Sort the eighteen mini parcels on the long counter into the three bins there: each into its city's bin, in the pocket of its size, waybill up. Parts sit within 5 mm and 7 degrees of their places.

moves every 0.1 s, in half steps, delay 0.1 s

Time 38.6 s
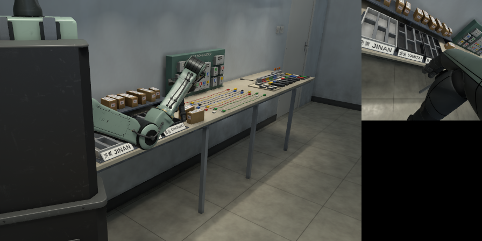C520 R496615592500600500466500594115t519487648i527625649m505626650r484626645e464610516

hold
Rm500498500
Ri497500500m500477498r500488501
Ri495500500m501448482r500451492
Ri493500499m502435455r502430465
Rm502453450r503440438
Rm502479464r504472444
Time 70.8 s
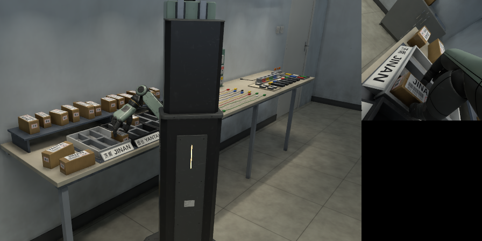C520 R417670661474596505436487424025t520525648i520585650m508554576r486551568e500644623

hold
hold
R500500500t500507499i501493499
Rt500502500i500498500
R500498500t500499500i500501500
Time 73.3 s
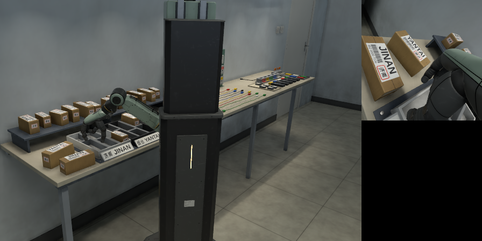C520 R391660617498600509402496521042t520514649i519598650m508552590r487549580e498644620

R468502445494538500500
R467500446492536499500
R467500446492536499500
R469502447494536500500
R473502449496534500500
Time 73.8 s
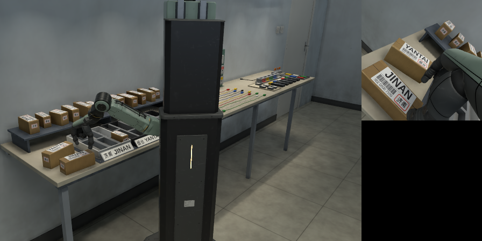C520 R382661602500600503416498555042t520514649i519598650m508552590r487549580e482641614

R477500459496526500500
R485500473496518500500
R494500489
R499500497500502500500
hold
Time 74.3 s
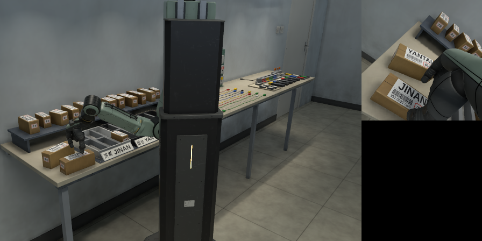C520 R378661595500600500425500566042t520514649i519598650m508552590r487549580e475639609

hold
R500514500498500499500
R499530502498502499500
R501538503
R502540501500502500500
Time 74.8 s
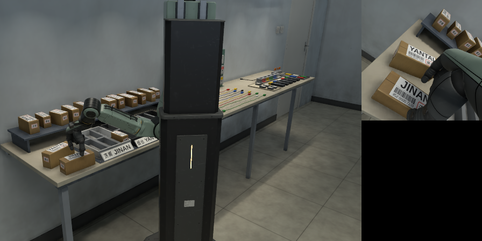C520 R378665595500600500426500567042t520514649i519598650m508552590r487549580e476640610

R500536500
R500526500
R500514500
hold
hold
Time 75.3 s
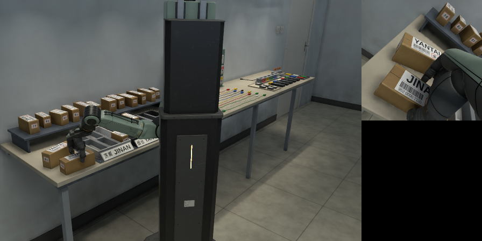C520 R378673595500600500426500568042t520514649i519598650m508552590r487549580e478640611

Rt500502500i500498500
Rt500505500i500495500
Rt500505500
Rt500505500i500495500
Rt500504500i500495500
Rt500499500i500495500
Rt500502500i501497500m500500499
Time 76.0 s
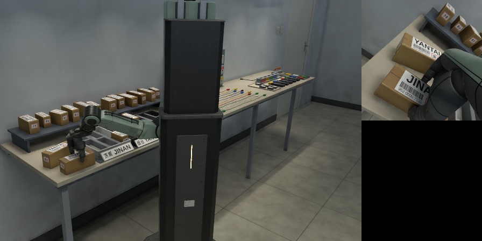C520 R378673595500600500426500568035t520518649i519592650m508552590r487549580e478640611

Rt500507499i501494499m500500497r500500497
R502496501t500512499i501491499m500499496
R501478503m500500496r500500496
R501460503500498500500t501511499i501490499m500500496r500500497
R500456504500486500500i501489499m500500496r500500497
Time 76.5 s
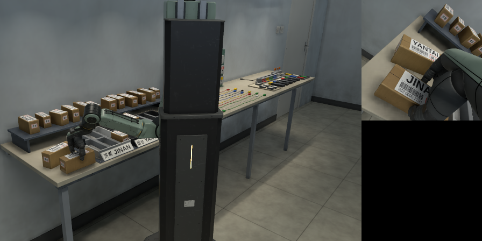C520 R378669596500600500426500568033t519520649i519592650m508552585r487549576e478640611

R501458509500474500500m500500496r500500497
R503464514500470500500m500500496r500501497
R504470517502470501500
R505474521503470499500m500500496r500501497
R504476523501468498500
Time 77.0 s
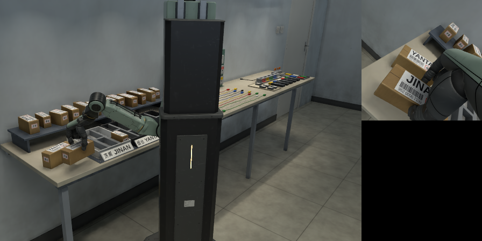C520 R379660599500600501412500547033t520520649i519591650m508552580r487550572e480641613

R506480528500466500500m500501497r500501497
R507484533502466501500
R508488535502466501500
R507490537500464500500m500501499r500501499
R509494538500464500500
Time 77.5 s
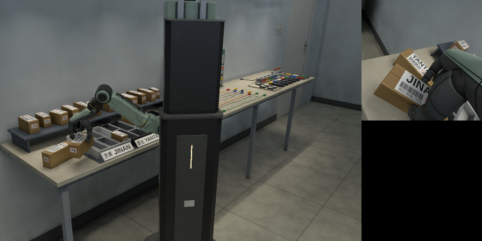C520 R381655609500600502401500512033t520520649i519591650m508553576r487551568e484642618

R509496538502464501500
R509498538502464501500
R506498539502464501500
R506498539503464499500
R509498538501466498500
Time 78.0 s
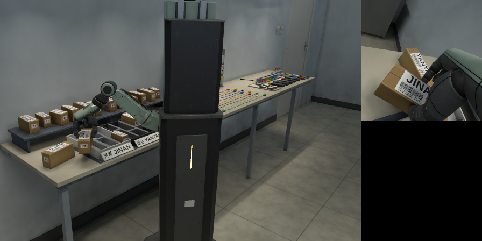C520 R383654619499600504403500477034t520520649i519591650m508554575r486552568e485642622

R509498538500466500500
R509500538502464501500
R507500537502464501500
R507498537500464500500
R508500540501464498500
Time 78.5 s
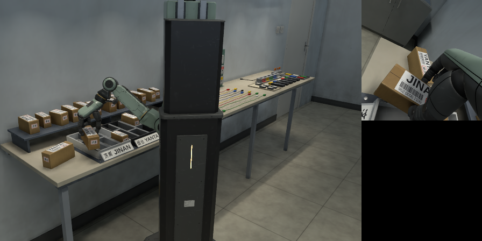C520 R385654628497600504414499448034t520520649i519591650m508554575r486552568e482641626

R509502538503464499500
R507500533502468501500
R504502527500476500500
R504508519500486500500
R503512510501494498500
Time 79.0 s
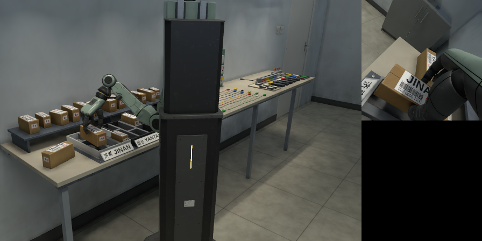C520 R387655638495600503433499426034t520520649i519591650m508554575r486552568e475639632

R503508503
hold
hold
R499508502499498502500
R499516502
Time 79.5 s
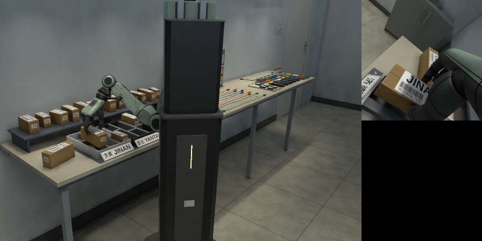C520 R387657638496600503434500425034t520520649i519591650m508554575r486552568e475639633

R500518500
R501518498
R503518497
R506518496
R501526498498500499500
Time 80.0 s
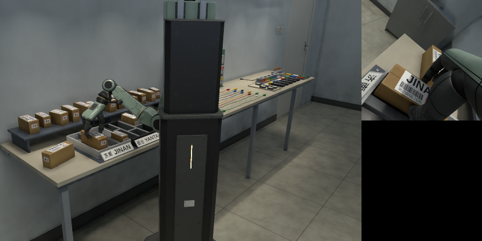C520 R388662638496600503435499424034t520520649i519591650m508554575r486552568e477640632

R497534503497500497500
R496534505496500494500
R494528504
R497516503498500499500
hold
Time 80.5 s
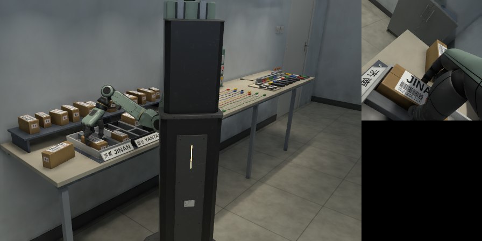C520 R387670639499600500435499424034t520520649i519591650m508554575r486552568e478640632

hold
hold
R500500500t500505499i501494499
Rt500499500i500499500
R500498500i500501500
R500494500
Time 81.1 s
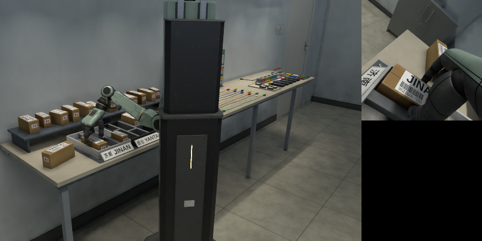C520 R387670639499600500435499424035t520518649i519592650m508554575r486552568e478640632

R500482500t500499500i500501500
R493468502i500501500
R470460505503500503500t500495500i500505500m500500501r500500501
R443456510508500507500t500494500i500506500m500499506r500498505
R420460514511500511500t500497500m500499507r500497508
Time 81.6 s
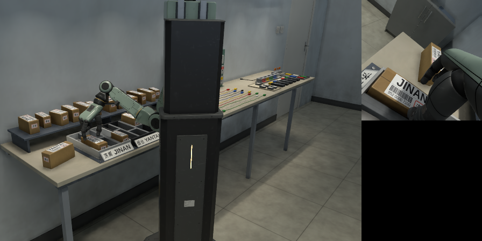C520 R382663640497600502435499424040t520515649i519596650m508554576r486552568e474639633

R406466515512500513500i500502500m500500507r500497508
R402468515513500516500m500500507r500499506
R401468517513500516500m500500506r500500504
R401470517512500518500m500499505
R401470517512500518500r500500502
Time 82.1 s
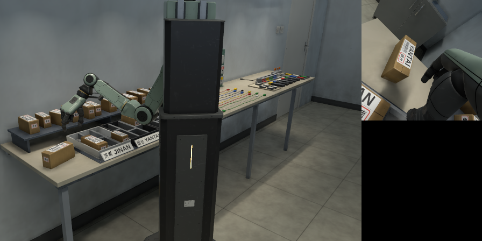C520 R355653645485598513435500424043t520513649i519599650m508553587r487548578e456631637

R401470517515500517500
R401470517515500517500
R401472517512500518500
R401472517512500518500
R401472517514500518500
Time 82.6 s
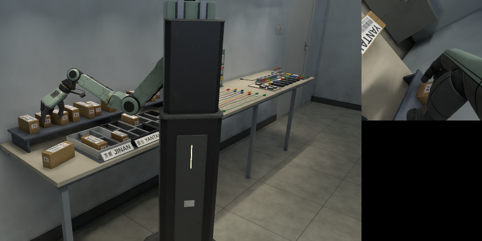C520 R327645651471592525435500424043t520513649i519599650m508552589r487548580e439620640

R401472517514500518500
R404474516513500516500
R411476515511500515500
R430486514509500514500
R455496510507500509500
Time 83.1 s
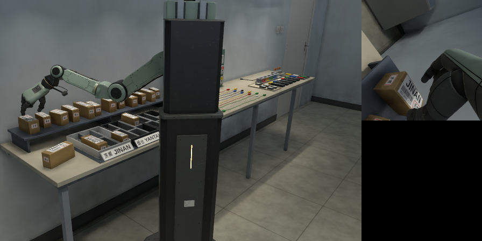C520 R301638656459584535435501424043t520513649i519599650m508552589r487548580e423604641

R479500505
hold
hold
hold
R499516502499500502500
